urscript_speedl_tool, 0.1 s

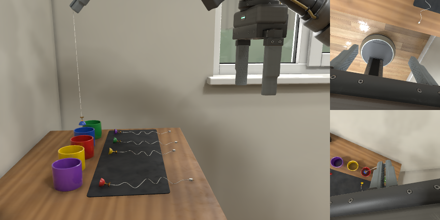R -232 -103 793, -67 74 1, -51 -47 72, 6. L 152 60 492, 0 100 0, -9 0 100, 110. Camera 312, 0 22 98, 100 0 0

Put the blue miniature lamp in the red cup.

speedl(in_tool([0.000, 0.000, 0.000, 0.00, 0.00, 0.00]), a=5) # right
rq_move(241) # right
speedl(in_tool([0.000, 0.000, 0.000, 0.00, 0.00, 0.00]), a=5) # left
rq_move(0) # left
